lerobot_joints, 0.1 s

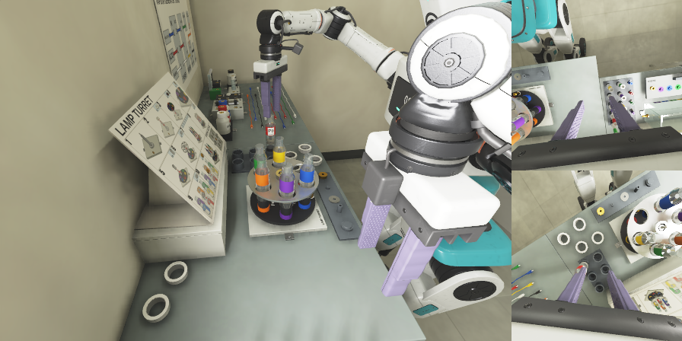R joints 127 40 -111 91 -63 94 -103, 472 -223 227, 0 0 -100, 50 87 0, 52. L joints 136 79 -101 118 -65 115 -127, 314 368 247, 0 0 -100, -16 99 0, 60. Torso joints 290. Base. Camera 452 576 547, 9 -81 -58, -100 -7 -5
{"right_j1.pos": 126.5, "right_j2.pos": 40.2, "right_j3.pos": -111.0, "right_j4.pos": 90.9, "right_j5.pos": -62.7, "right_j6.pos": 93.9, "right_j7.pos": -103.5, "right_grip.pos": 40, "left_j1.pos": 135.6, "left_j2.pos": 78.6, "left_j3.pos": -100.7, "left_j4.pos": 118.1, "left_j5.pos": -64.9, "left_j6.pos": 115.2, "left_j7.pos": -126.8, "left_grip.pos": 47, "t1.pos": 290.5, "forward.pos": 0.0, "left.pos": 0.0, "turn_left.pos": 0.0}

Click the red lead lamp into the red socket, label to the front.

{"right_j1.pos": 126.6, "right_j2.pos": 44.1, "right_j3.pos": -113.1, "right_j4.pos": 89.9, "right_j5.pos": -64.5, "right_j6.pos": 94.1, "right_j7.pos": -96.1, "right_grip.pos": 40, "left_j1.pos": 135.6, "left_j2.pos": 78.6, "left_j3.pos": -100.7, "left_j4.pos": 118.1, "left_j5.pos": -65.0, "left_j6.pos": 115.2, "left_j7.pos": -126.8, "left_grip.pos": 47, "t1.pos": 290.4, "forward.pos": -0.2, "left.pos": 0.1, "turn_left.pos": 0.0}
